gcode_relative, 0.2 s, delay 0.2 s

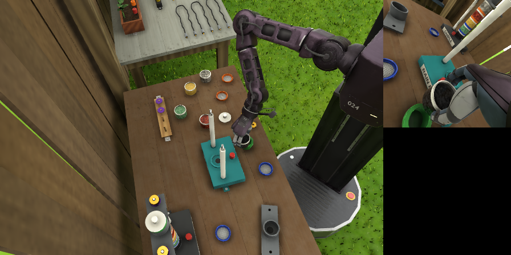R 308 -302 102, 0 0 -100, 100 2 0, 52, tips 13 6 104, 20 70 105, 5 70 105, -9 35 47, -18 35 43. Base. Camera 803 23 1099, -33 -44 -83, -69 72 -10

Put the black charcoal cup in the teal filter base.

G91 G1 X-0.7 Y-0.8 Z0.0 A0.0 B0.0 C0.0 S36.9
M100 (base) -0.2 -0.4 -0.2
